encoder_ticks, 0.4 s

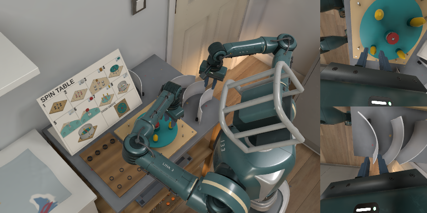R joints 122 78 -112 127 -79 93 -49, 337 -317 152, 0 0 -100, 99 14 0, 24. L joints 97 3 -95 89 97 -85 -21, 397 -75 104, -1 0 -100, 96 -29 -1, 31. Torso joints 345. Base. Camera 12 646 1282, 31 -52 -80, -84 -54 2
3441,2933,770,3499,1148,3111,1488,24,3147,2078,967,3064,3153,1076,1813,31,345,0,0,2048

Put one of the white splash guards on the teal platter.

3443,2932,771,3498,1150,3114,1488,24,3183,2252,983,3181,3181,1047,1756,31,343,0,0,2048
